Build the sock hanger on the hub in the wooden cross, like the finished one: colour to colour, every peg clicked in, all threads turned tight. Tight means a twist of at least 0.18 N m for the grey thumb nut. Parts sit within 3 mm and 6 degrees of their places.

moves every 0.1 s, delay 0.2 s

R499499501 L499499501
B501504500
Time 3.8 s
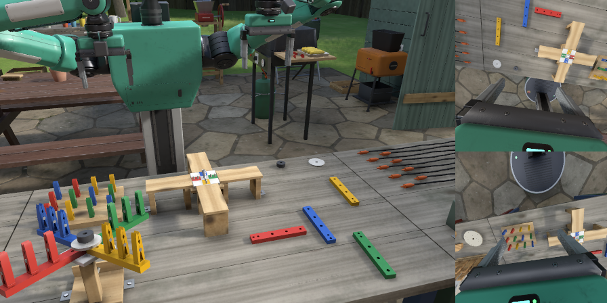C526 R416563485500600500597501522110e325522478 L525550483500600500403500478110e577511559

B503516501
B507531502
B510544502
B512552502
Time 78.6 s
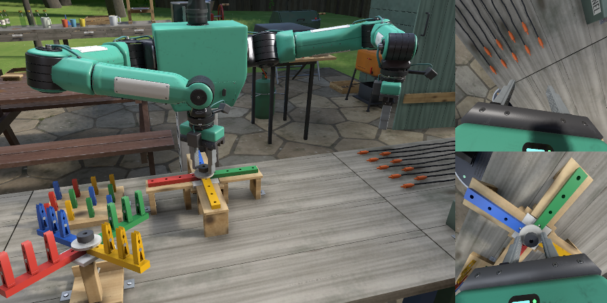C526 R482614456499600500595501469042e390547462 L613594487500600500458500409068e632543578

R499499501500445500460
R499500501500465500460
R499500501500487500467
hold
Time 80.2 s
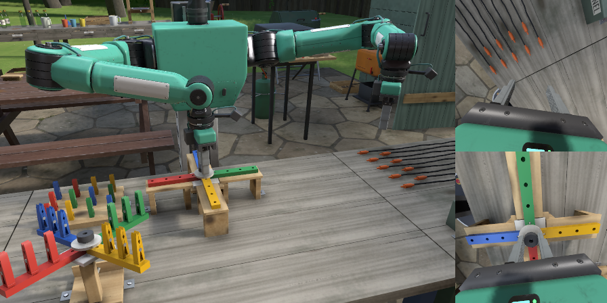C526 R482614456500600500498500400028e390544463 L613594487500600500458500409068e632543578

R498500501500559501500e503494500
R498500501500559500500
R498501501500559500500
R498501501500560501500e504494500
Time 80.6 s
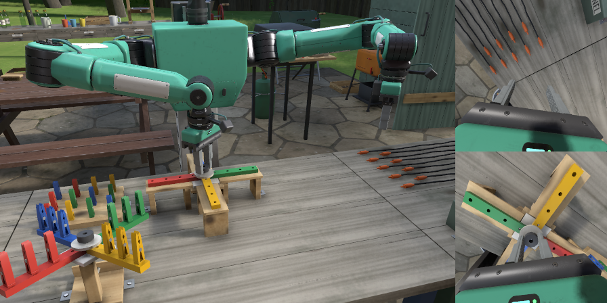C526 R482614456500600500421500439028e391542463 L613594487500600500458500409068e632543578

R498501501500559501500
R498501501500559500500
R498501501500559500500
R498501501501559500500e505495500
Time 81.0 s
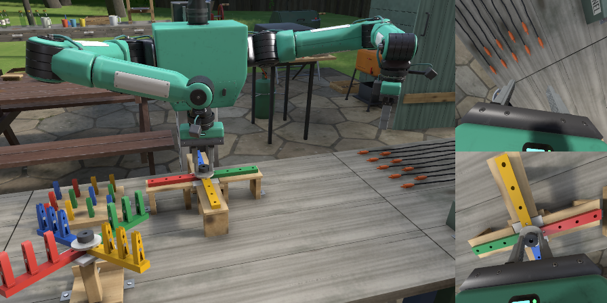C526 R482615456500600499403500524028e391540463 L613594487500600500458500409068e632543578

R498501501501559500500
R498501501500559500500
R498501501500555500500
R498501501500535500500e505496500
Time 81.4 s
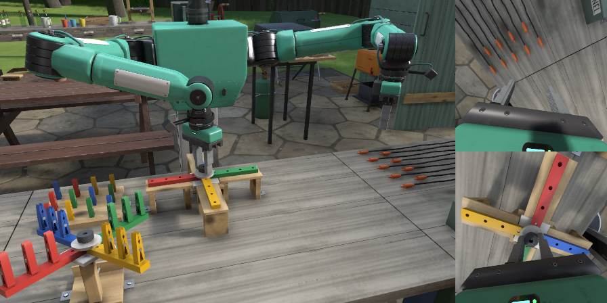C526 R482615456500600499448501585028e392537464 L613594487500600500458500409068e632543578

R498501501500512500500
hold
hold
R498501501500500500514
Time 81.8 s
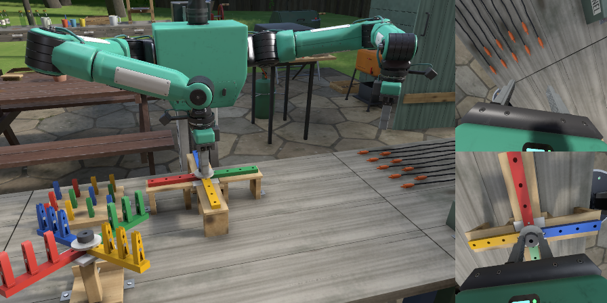C526 R482615456500600499476501597028e392536464 L613594487500600500458500409068e632543578

hold
hold
hold
R500499500500486500500
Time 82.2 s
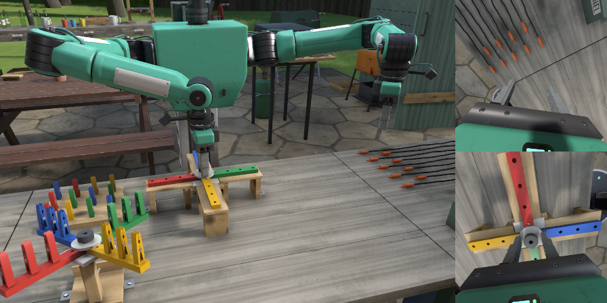C526 R482615456500600499477501597042e392536464 L613594486500600500458500409068e632543578

R499499500500463500500
R499499501500446500500
R499499501500441500500e499505499
R499499501500441500500
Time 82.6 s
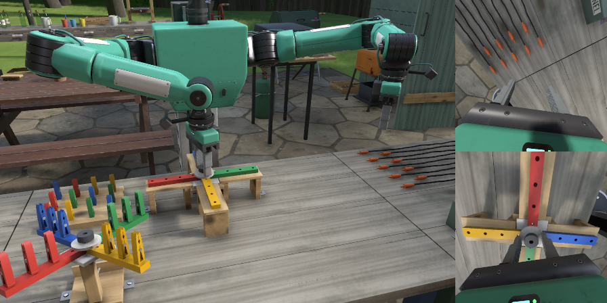C526 R482615456500600500426500567042e392538463 L613594487500600500458500409068e632543578

R499499501500441500500
R499499501500441500500
R499499501500441500500
R499499501500441499500e500506499
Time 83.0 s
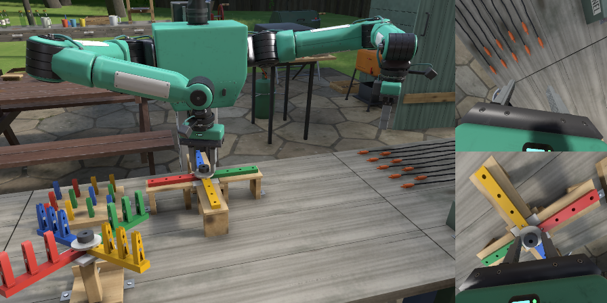C526 R482615456499600500400499497042e391541463 L613594487500600500458500409068e632543578

R499499501500441499500
R499500501500441500500
R499500500500441500500e501504499
R499499500500440499500
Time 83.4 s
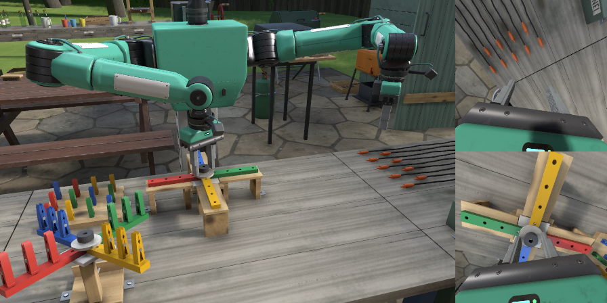C526 R482615456499600500440500420042e391543463 L613594487500600500458500409068e632543578

R499498501500441499500
R499499501500441500500
R499500501500441500500e502504499
R499499501500441500500
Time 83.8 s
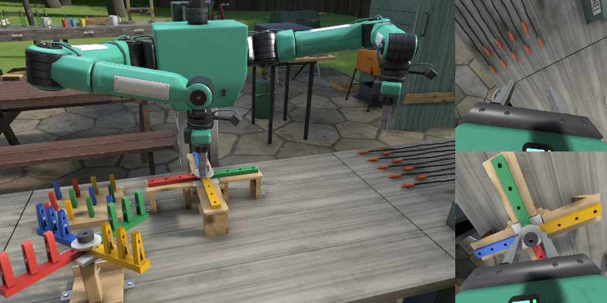C526 R482615456499600500536500407042e391545462 L613594487500600500458500409068e632543578

R499499501500440499500
R499499501500441499500e499503500
R498499500500441500500
R499499500499441500500
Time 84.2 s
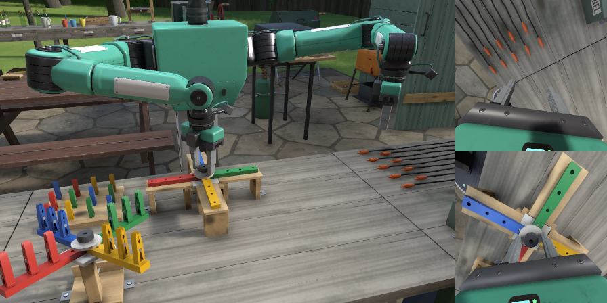C526 R482615456500600500595500470042e390546462 L613594487500600500458500409068e632543578

R499499501500441500500
R499499501500455500460
R499500501500478500460
R499500501500494500462
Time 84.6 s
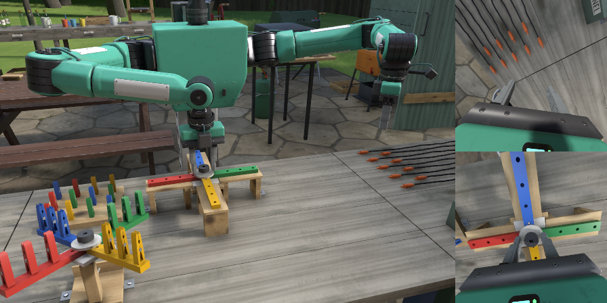C526 R482615456500600500591501541028e390548462 L613594487500600500458500409068e632543578

hold
R498500501500514500500e501497500
R498500501500538500500
R498500501500554500500
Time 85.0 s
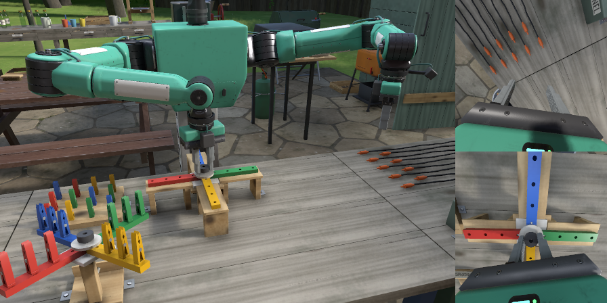C526 R482615456500600500593501536027e390548462 L613594487500600500458500409068e632543578

R498500501500559500500e501496500
R498500501500559500500
R499500501500559500500
R499500501500559500500
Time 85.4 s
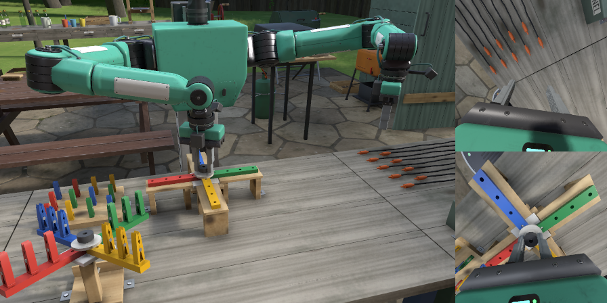C526 R482615456500600500589500454027e390546462 L613594487500600500458500409068e632543578

R499500501500559500500e502496500
R499500501500559500500
R499500501500559500500
R499500501500559500500e502496500
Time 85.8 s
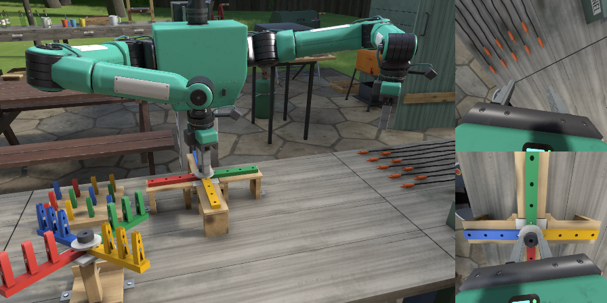C526 R482615456500600500520500402027e391545463 L613594487500600500458500409068e632543578

R499500501500559500500
R499500501500559500500
R498500501500559500500e502496500
R498500501500559500500
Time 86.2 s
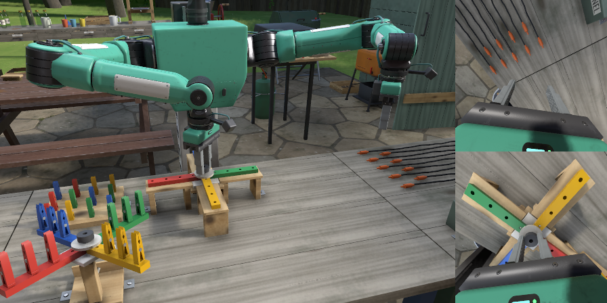C526 R482615456500600500436499423027e391543463 L613594487500600500458500409068e632543578

R499500500500559500500
R499501500500559500500e503496500
R498501500500560500500
R498501501500560500500e502493501
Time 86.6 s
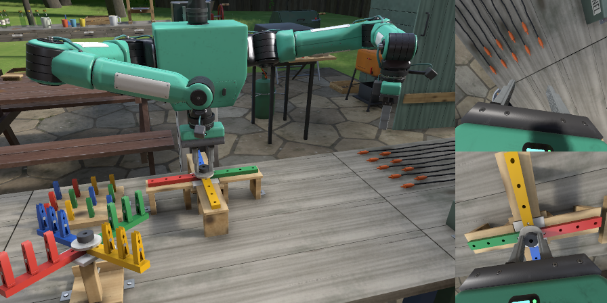C526 R482615456500600500400500501027e391541463 L613594487500600500458500409068e632543578

R498501501500559500500
R498501501500559500500
R498501501500559500500
R498501501500546500500
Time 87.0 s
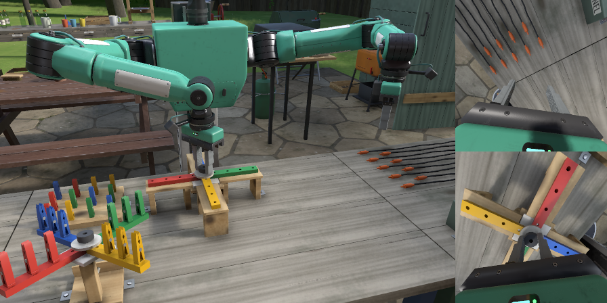C526 R482615456500600500439500579027e392538463 L613594487500600500458500409068e632543578

R498501501500522500500
hold
hold
R498501501500500500515
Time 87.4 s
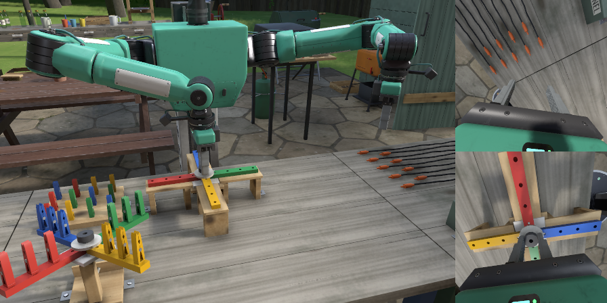C526 R482615456500600500476500597027e392537464 L613594487500600500458500409068e632543578

hold
hold
hold
R499498500500495500500
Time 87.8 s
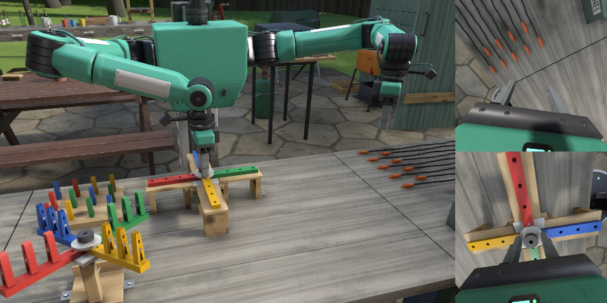C526 R482615456499600500477500597042e392537464 L613594486500600500458500409068e632543578

R499498500500475500500e502501499
R499499501500453500500
R499500501500443499500
R499500501500441499500
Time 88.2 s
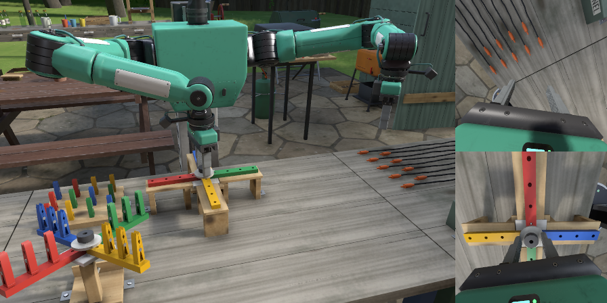C526 R482615456499600500443500582042e392538463 L613594487500600500458500409068e632543578

R499499501500441500500e500505499
R499499501499441500500
R499499501499441500500
R499499501500441500500
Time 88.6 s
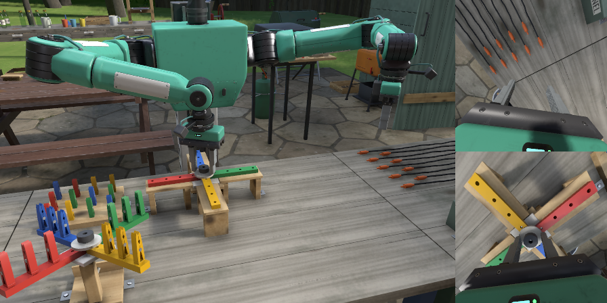C526 R482615456500600500400500507042e391540463 L613594487500600500458500409068e632543578

R499499500500441500500e501505499
R499500500500441500500
R499499501500440500500
R499499501500441500500e501505499
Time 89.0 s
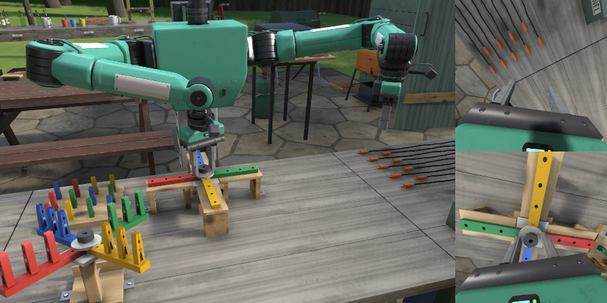C526 R482615456499600500432499427042e391543463 L613594487500600500458500409068e632543578

R499499501500441499500
R499499501500441499500
R498499501500441500500e500503500
R499499501500441500500
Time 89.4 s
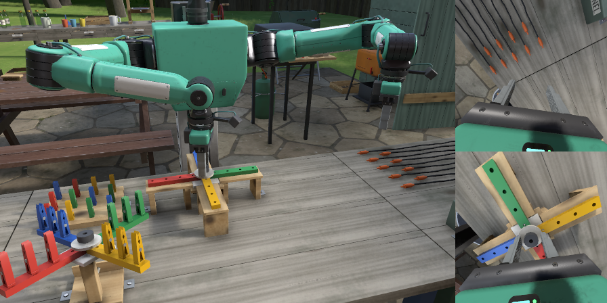C526 R482615456500600500514500401042e390545463 L613594487500600500458500409068e632543578

R500499501500441500500
R499499500500441500500
R498499500500441500500e502503499
R498499501500440500500
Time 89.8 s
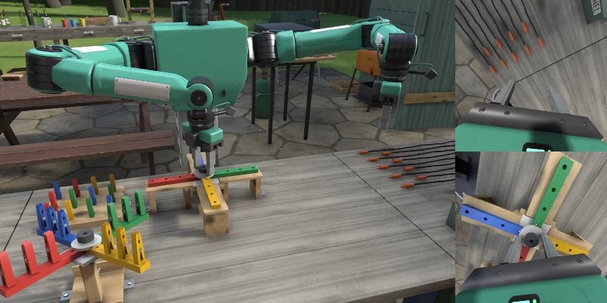C526 R482615456499600500591500458042e390547462 L613594487500600500458500409068e632544578

R499500501500440500500
R499500501500445500460
R499499500500466500460e500499500
R499499501500488500471
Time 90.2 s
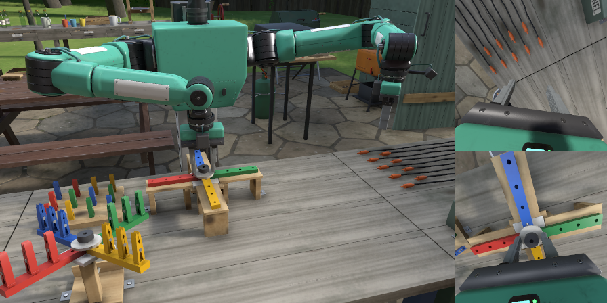C526 R482615456499600500594501533029e390549462 L613594487500600500458500409068e632543578

hold
R499499501500504500500
R499499501500525500500
R499499500500547500500
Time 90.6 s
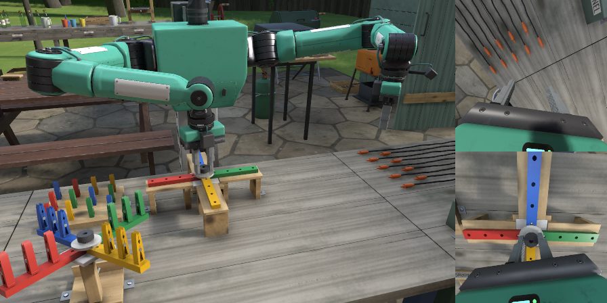C526 R482615456499600500591501541027e390547462 L613594487500600500458500409068e632543578

R498499500500558500500
R498499501500559500500e502496500
R498499501500559500500
R498500501500559500500
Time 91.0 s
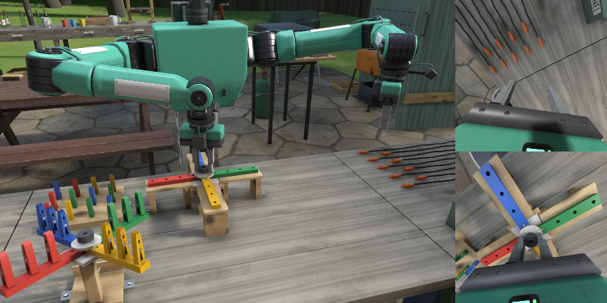C526 R482615456500600500593500464027e390547462 L613594487500600500458500409068e632543578

R498500501500559500500
R498500501500559501500e502495500
R498500501500559501500
R498500501500559500500
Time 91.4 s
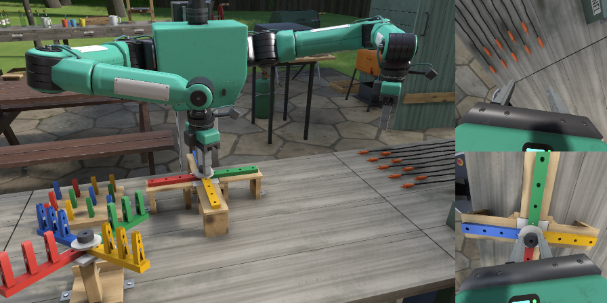C526 R482615456500600500530500405027e391545462 L613594487500600500458500409068e632543578

R498500501500559500500e502496500
R498500501500560500500
R498500501500560501500
R498500501500559501500e503495500
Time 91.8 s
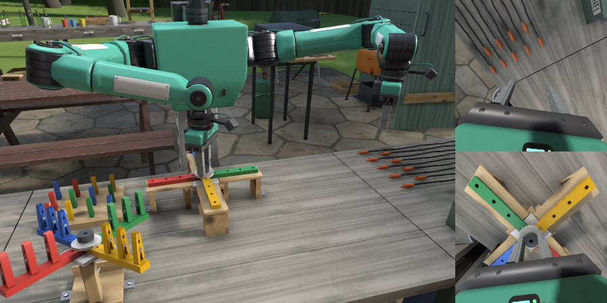C526 R482615456500600500436500423027e391543463 L613594487500600500458500409068e632543578

R498500501500559500500
R498500501500559500500
R498500501500559500500e504495500
R498500501500559500500
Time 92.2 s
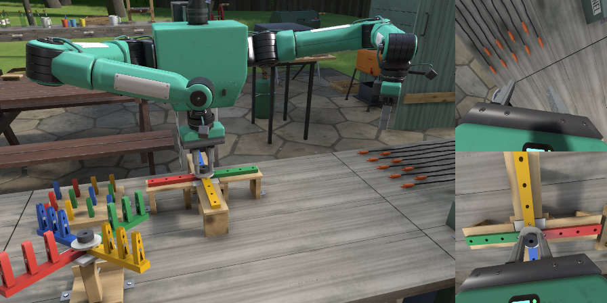C526 R482615456500600500400500491027e391541463 L613594487500600500458500409068e632543578

R498500501500559500500
R499500501500559500500e504494500
R499500501500560500500
R499500501500555500500
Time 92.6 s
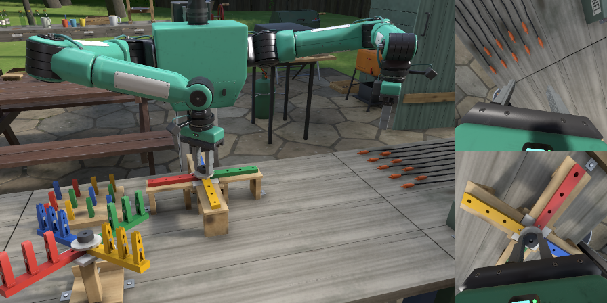C526 R482615456500600499430500572027e392539463 L613594487500600500458500409068e632543578

R499500501500534500500
R499500501500512500500
hold
hold
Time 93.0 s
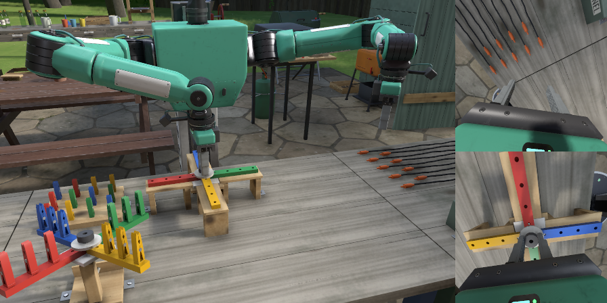C526 R482615456499600499476500597027e392537463 L613594487500600500458500409068e632543578

R499500501500500500515
hold
hold
hold
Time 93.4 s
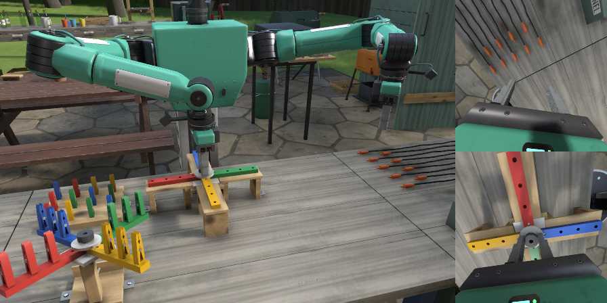C526 R482616456499600500477500597042e392537463 L613594487500600500458500409068e632543578

R499499500500496500500
R499499500500479500500e499500500
R499499501500461499500
R499499501500452500500
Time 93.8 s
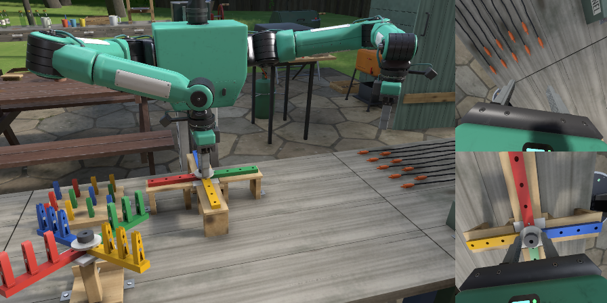C526 R482616456499600500456500590042e392537463 L613594487500600500458500409068e632543578

R498499501500451500500
R499499501500451500500
R499499501500451500500e500504499
R499499501500451500500
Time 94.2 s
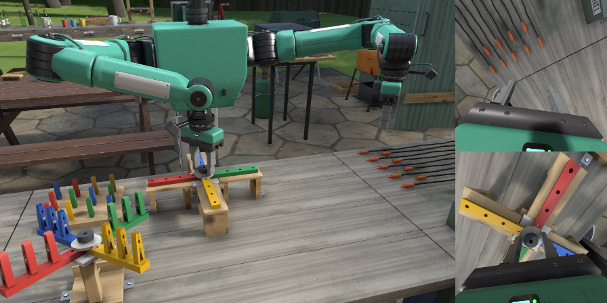C526 R482615456499600500411500545042e392540463 L613594487500600500458500409068e632543578

R499499501500451499500
R499499501500451499500
R499499501500454500460e502504499
R499500501500471500460
